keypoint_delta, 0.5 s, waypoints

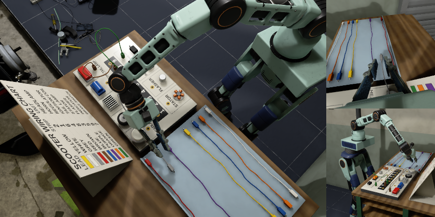R 0 850 226, 43 68 -59, -71 -15 -69, 24. Base. Camera 945, 1 91 41, 100 -1 0

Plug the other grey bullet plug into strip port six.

R522571460513483495507496501
